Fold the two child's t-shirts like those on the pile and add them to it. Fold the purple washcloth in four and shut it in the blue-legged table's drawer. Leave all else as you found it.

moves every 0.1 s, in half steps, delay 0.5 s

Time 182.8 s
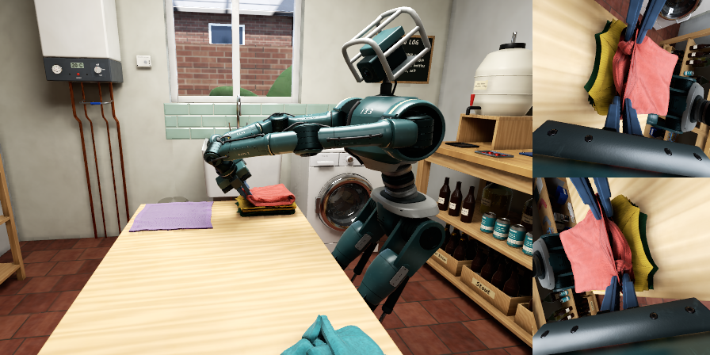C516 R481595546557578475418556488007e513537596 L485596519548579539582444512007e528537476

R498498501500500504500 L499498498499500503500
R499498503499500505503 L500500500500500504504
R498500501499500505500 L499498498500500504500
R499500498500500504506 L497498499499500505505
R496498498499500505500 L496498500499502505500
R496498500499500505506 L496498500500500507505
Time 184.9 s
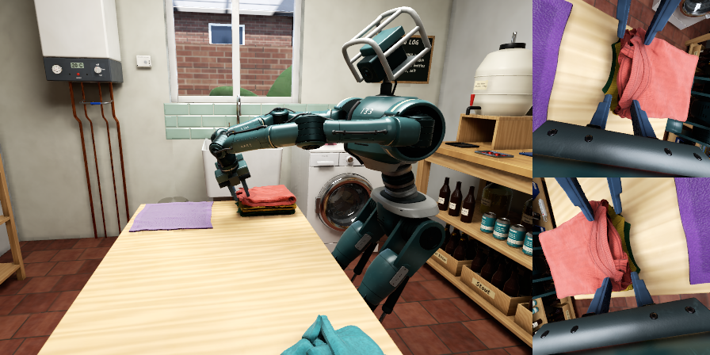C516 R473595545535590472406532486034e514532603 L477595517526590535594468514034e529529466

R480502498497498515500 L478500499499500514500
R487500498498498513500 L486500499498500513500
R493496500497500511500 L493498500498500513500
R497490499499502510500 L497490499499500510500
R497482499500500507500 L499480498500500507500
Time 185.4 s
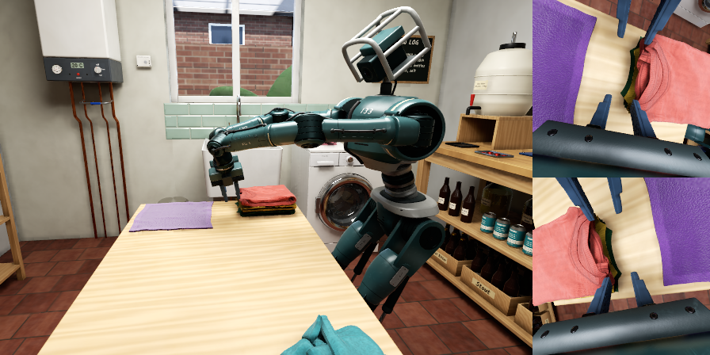C516 R464596543522593470403519486034e514532601 L469597516513594533597482514034e529529468

R497474499500500507500 L497474499499500505500e505472493
R497470499499500505500 L497472499499500505500
R500468500499500505500 L498468501500500504500
R500468500499500505500 L499468498500500504500
R499470498 L499470498500500504500
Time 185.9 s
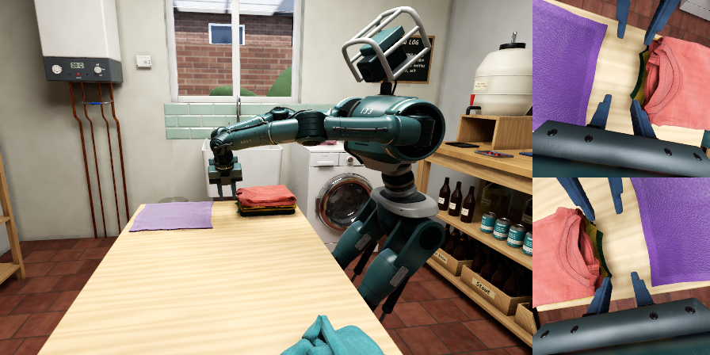C516 R462595543512594469401508486034e514530605 L466595516503595532599492514034e529526464

R500472500499500503500 L500470500500500504500
R500474500500500504500 L500476500499500503500
R498478501 L500478500499500503500
hold
L500496500
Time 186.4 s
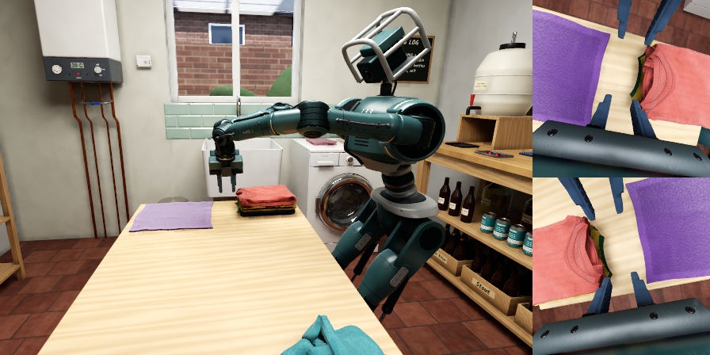C516 R461587543507595468401502485034e515525608 L465587515498595531599497514034e530519462

R502500499
hold
R500500500
hold
R502498499498498501503 L500498496500498500503
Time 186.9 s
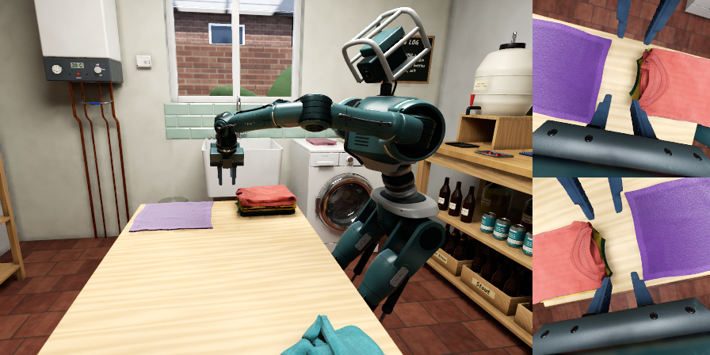C516 R461582543505595468401500485034e516523609 L465582516496595531599500514034e531517460

R503494498499494503500 L503492489499494498500
R505488497498490504500 L505486481499490498500
R509486495499486505500 L505482476498490497500
R510486494499484505500 L505480472498488497500
R509484492497482506500 L506478471500486496500e510476481
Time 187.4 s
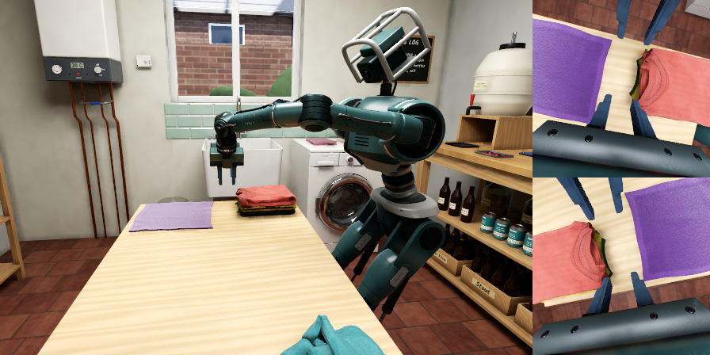C516 R461582543505595468401500485037e516523610 L465582515496595531599500515037e531517460

R511482491497482506500 L509476467499486494500
R514480492497480506500 L513476467497486495500
R516482491497478506500 L514476464497484495503
R516482488495476507500 L514478464499482494500
R518484487496474509503 L514480464499480494500
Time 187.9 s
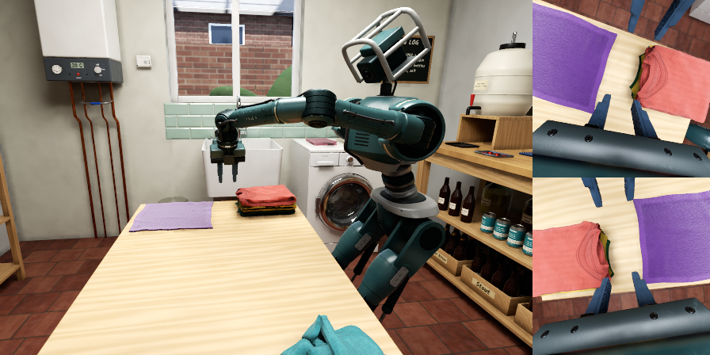C516 R464578541504594467404495472037e516522611 L467577509495595529597497525037e533512455

R520486486496474509500 L516484463498480492500
R522490485496474509500 L517488462498478492500e520480475
R523494484496472509500e503494505 L520492463499476494500e522478474
R524498482495470512500 L521492465500476496500
R526500481495470512500 L524494465499476494503
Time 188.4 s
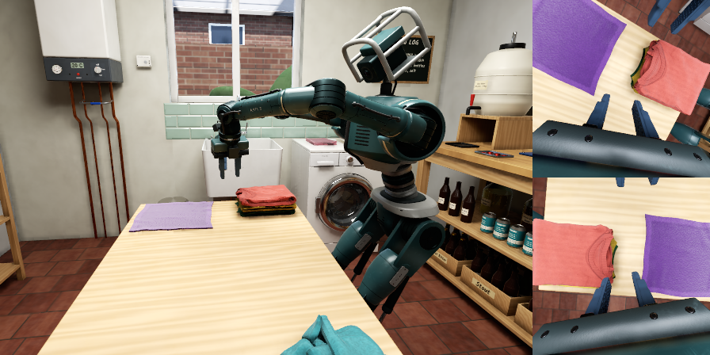C516 R468573539505593464413487453040e517520613 L470571500496596527591493540040e537507448

R527500480495470512503 L527496466499476494500
R529500479494470513500 L529494467500474493500
R532500475495470515500 L534494467500474493500
R532500475496470514500 L534494467499474494500
R532500475495470512500 L536496470499476494503e528494465
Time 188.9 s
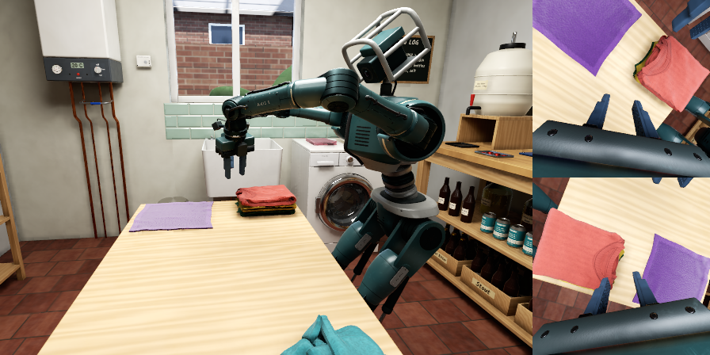C516 R474572534505592462430476433040e518520615 L476568490496597525580488559043e543502441

R533500474495470512500 L537496472500476493500e528504461
R533500474495472512503 L538498474500476493500e529504462
R533500474495472512500 L539496475499478494500
R533500474495474512504 L538496478499478494500
R532500475495474512500 L537498481499478494500
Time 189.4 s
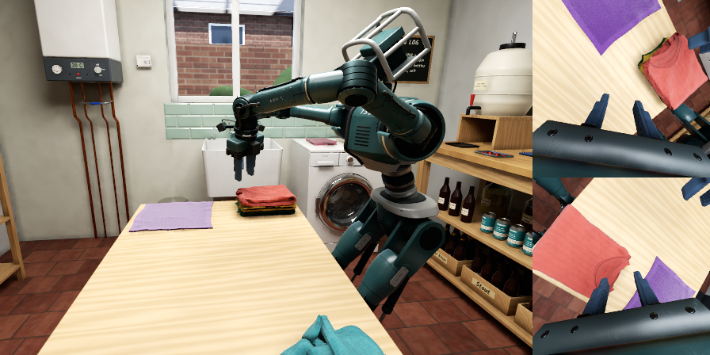C516 R482572528505591459455465418043e518521616 L485567481495597523563485576046e551499431

R531500473496476509500 L537500481500480496503e529504474
R532500475496478509500 L536500482500482496500
R528500477496478509500 L535498484501482495500
R526500478496480509500 L532498488500484496500e524510477
R525500479497482506503 L531500489500486496500e519516477
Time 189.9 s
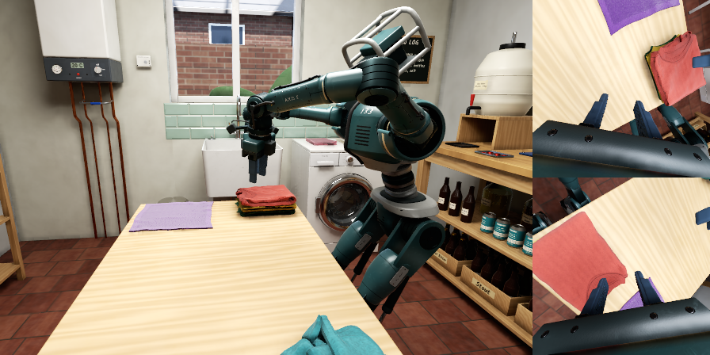C516 R491572521505590456482458411047e518522615 L495566475496597522544482588046e559498423

R524500482497484506500 L529500490500486496500
R521500484499486505500 L526500492500488496500
R517500486499488505500 L522500494500490496500
R512500489498492504500 L514500496499494498500
R506500494499496503500 L506500499
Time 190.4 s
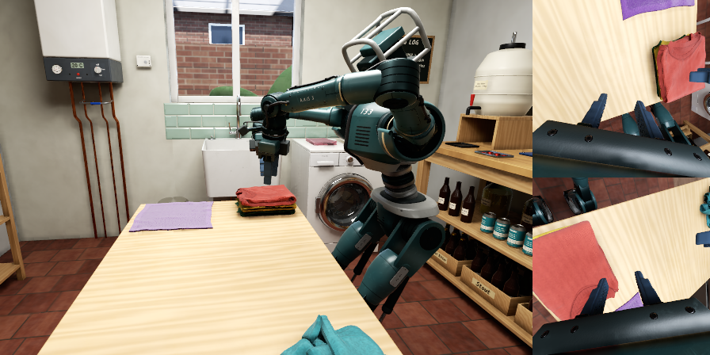C516 R499572515506589454503454411050e517522612 L504566471496598521529481594049e566500416

hold
hold
hold
hold
B500502500
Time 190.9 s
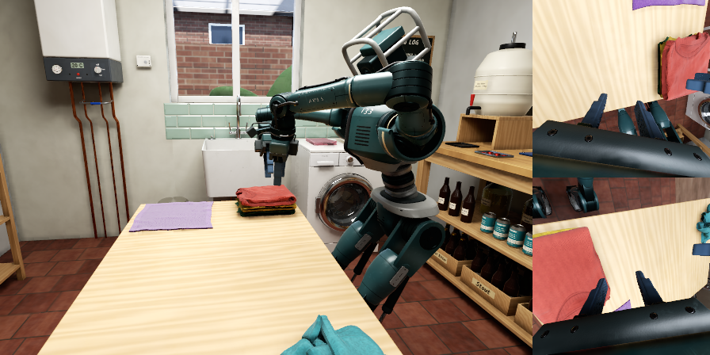C516 R503572512507588454513453413050e516523611 L509566470497598520521481596049e570501414

B500505500
R500500500 B500508500
B500511500
B501514500
B501516500
B501518500
B501521500
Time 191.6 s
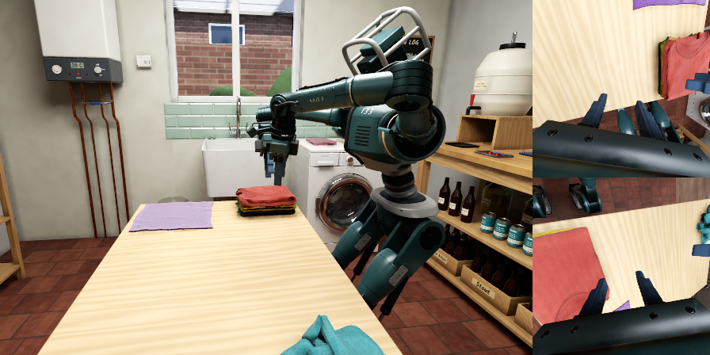C516 R503572511507588454513453413050e516523610 L509566469497598520521481596049e570501413

L502500499 B501523500
B501525500
B501527500
B501530500
B501532500
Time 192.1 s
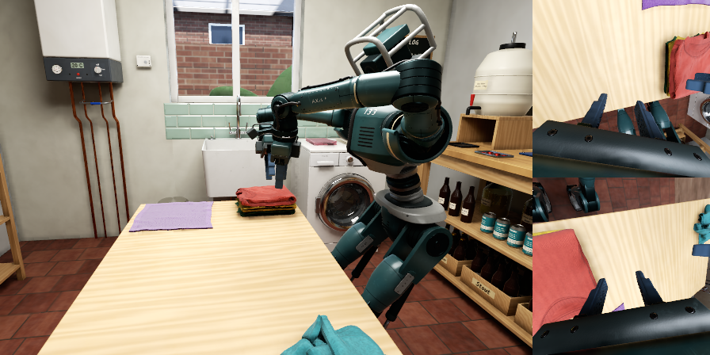C516 R504572502507588454513453413050e517523600 L510566460497598520521481596049e571501403

B501533501
B501534501
B501536500
B501538500
B501538500
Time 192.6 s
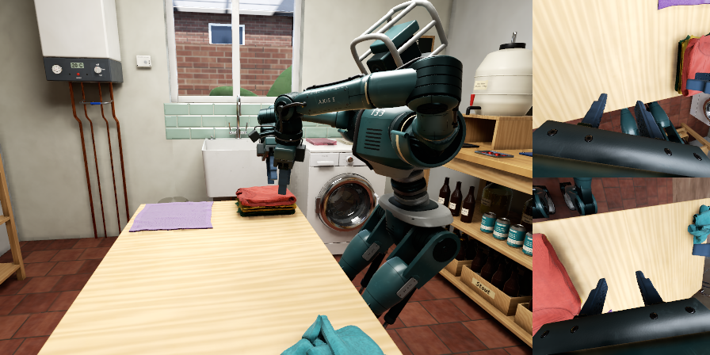C516 R505572487507588454513453413050e519523585 L511566445497598520521481596049e572501388

B502539500
B502540500
B502540500
B501540500
B501540500
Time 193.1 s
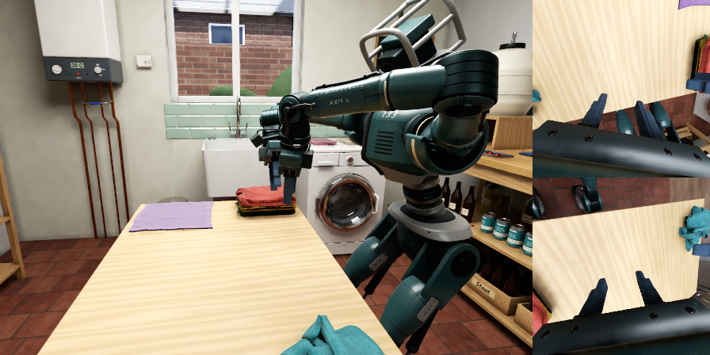C516 R507572468507588454513453413050e521523565 L513566426497598520521481596049e575501368

B501540500
B502540500
B502540501
B501539501
B501538500
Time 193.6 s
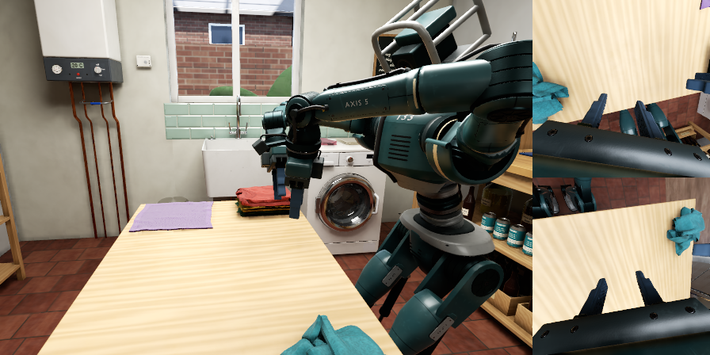C516 R509572447507588454513453413050e523523544 L515566405497598520521481596049e577501347

B501537500
B502536500
B502534500
B501533500
B501531500
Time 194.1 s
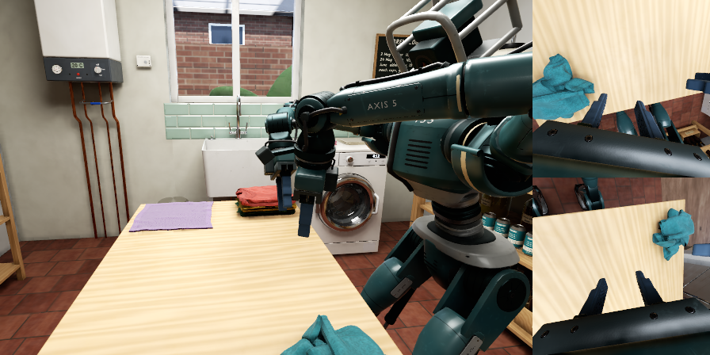C516 R512572425507588454513453413050e525523523 L518566383497598521521481596049e579501326

B501530500
B501528500
B501525500
B501523500
B501521500
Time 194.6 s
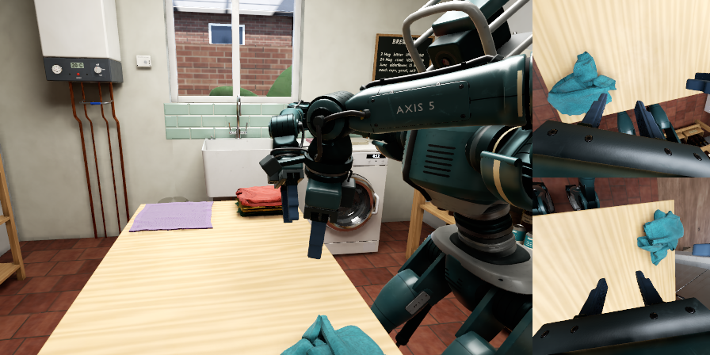C516 R513572408507588454513453413050e526523508 L519566366497598521521481596049e580501311

B500519500
B500516500
B501513500
B501510500
B500508500
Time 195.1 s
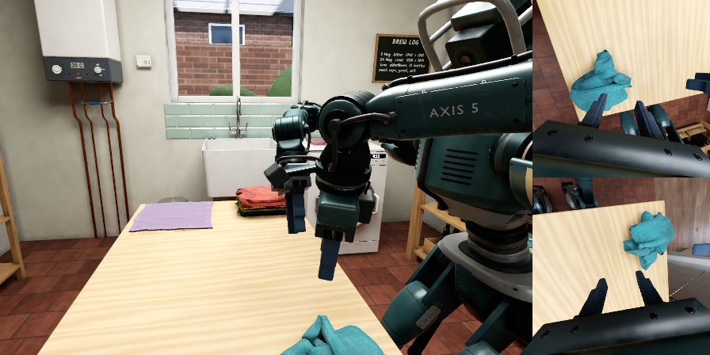C516 R515572393507588454513453413050e528523491 L521566351497598520521481596049e582501294

B500505500
hold
hold
hold
hold
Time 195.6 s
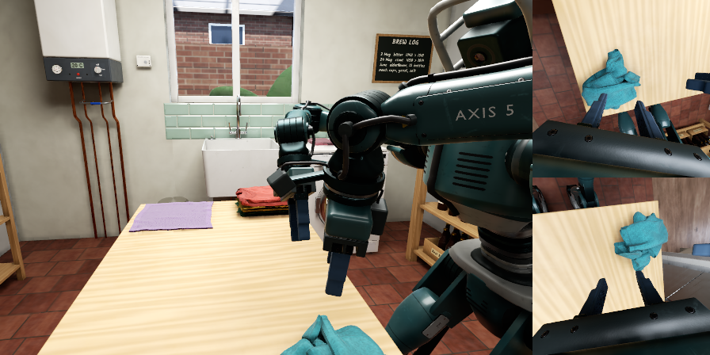C516 R515572386507588454513453413050e529523484 L522566343497598521521481596049e583501287

hold
hold
R499500503 L500500504500506500500
R499500505 L501500506499510503500
R498502508 L502502511499514503500
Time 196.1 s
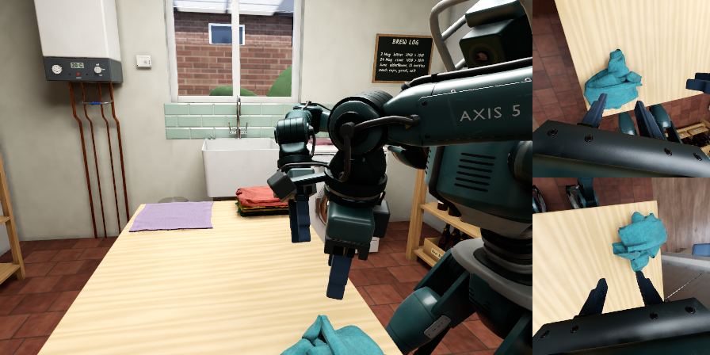C516 R516572385507588454513453413050e529523484 L522566343497598520521481596049e583501287

R499502510 L502502511499518503500
R497502511500498500500 L503504512498520504500
R497502511500498500497 L504506514499522505497
R498502513 L503508517499526505500
R498504513 L503508517499528505500
R498504513 L503512517499528505500
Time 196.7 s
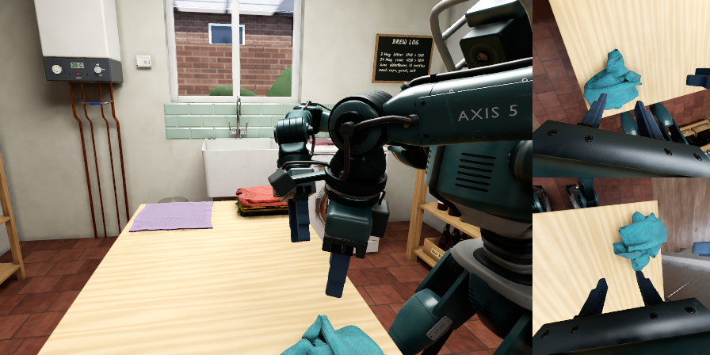C516 R515572386507588454513453413050e529523485 L522566344497598520529481594049e582501287

R498504513500498500500 L503514517499528505500e489498509
R497506511 L501516518499530505500
R497506511 L501518518497532506497
R499506510500500500497 L503522517497534506500
R499506510500498500500 L504522519499534505500
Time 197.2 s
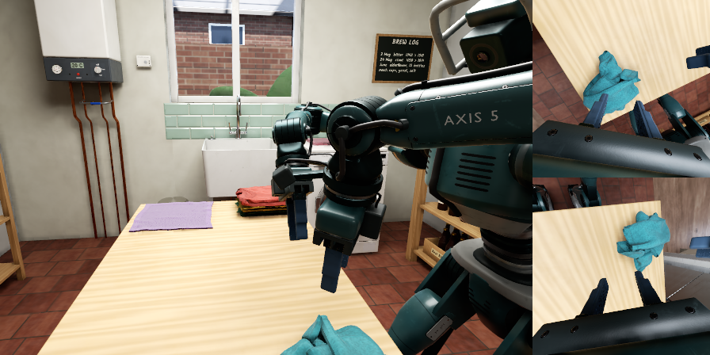C516 R515573389507588454514453413047e530523488 L523568348497598519548484586046e580502288

R500506507499498498500 L504524519499532505500
R500508507497500499500 L502524515497530506497
R502508508496500500500 L502524515499530505500
R504508507496500500500 L502524515499530505500e488504507
R503508505496500498500 L502526515499528505500
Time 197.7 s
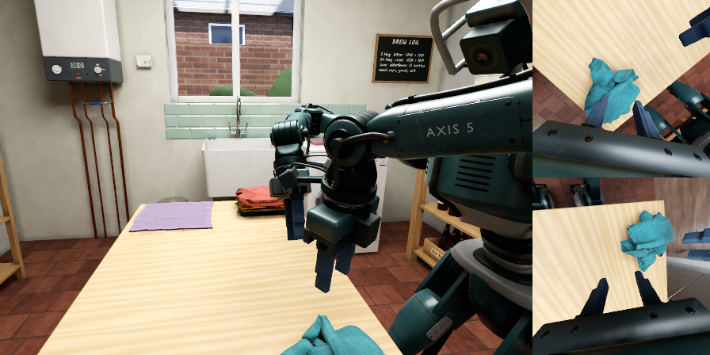C516 R514574392507588454515453413044e531525491 L523573353497598518574490567043e575503291

R503510505496500498500 L501526513499526505500
R503510505 L502530511500524504500
R505508504497500499500 L502532511499522503497
R506508503497500499500 L501530509499518503500
R504508502 L501528509499516503500
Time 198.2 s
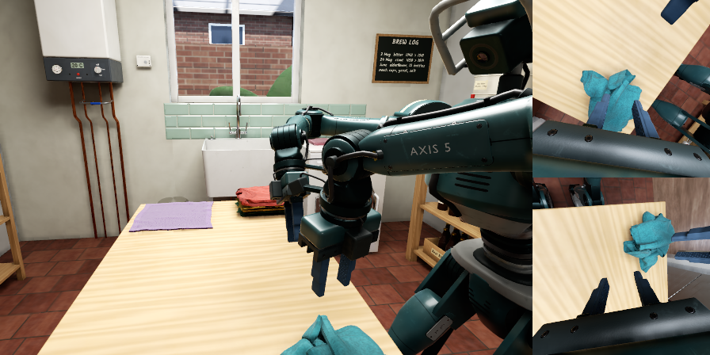C516 R514576394508587451515450415044e532527494 L524579357497598517590495543040e571506293

R504506502498500501500 L501524506499514503500
R503504501 L500520504499512503500
L501512502
hold
L500500500
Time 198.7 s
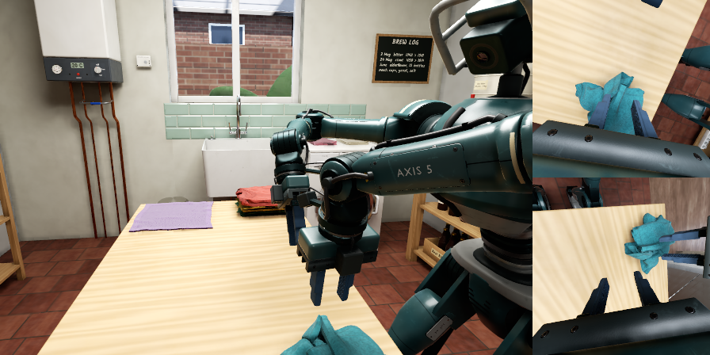C516 R516579395509585449515448416044e533529496 L524587360497598517597499524037e568510294

hold
hold
hold
L500512500
L500524500500500500497e495504503
